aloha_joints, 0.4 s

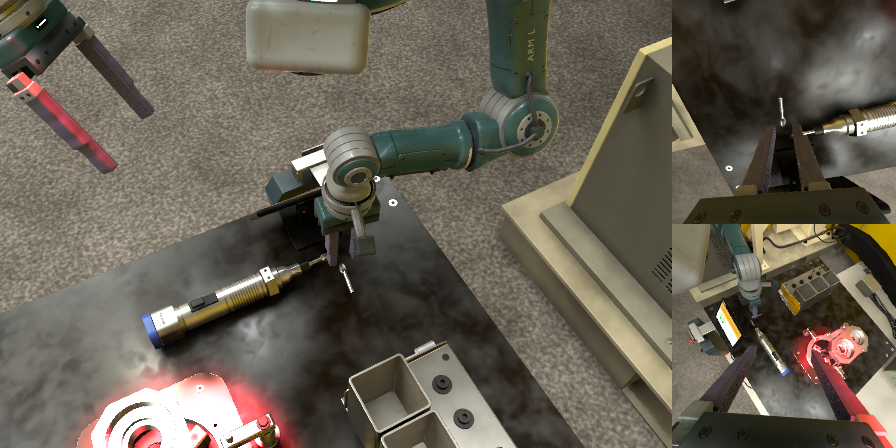R joints 71 54 -49 107 105 -90 135, 337 -129 1072, 5 55 -84, 99 9 12, 80. L joints 14 22 -54 108 -153 96 94, 216 77 755, -2 -4 -100, 60 -80 2, 24. Torso joints 577. Camera 706 227 1553, -55 -18 -81, -31 95 0
[0.245, 0.381, -0.949, 1.879, -2.676, 1.675, 1.647, 0.30, 1.234, 0.941, -0.848, 1.863, 1.835, -1.569, 2.363, 1.00, 0.577]

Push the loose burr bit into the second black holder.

[0.259, 0.368, -1.009, 1.858, -2.712, 1.669, 1.687, 0.30, 1.235, 0.941, -0.847, 1.862, 1.837, -1.570, 2.363, 1.00, 0.577]
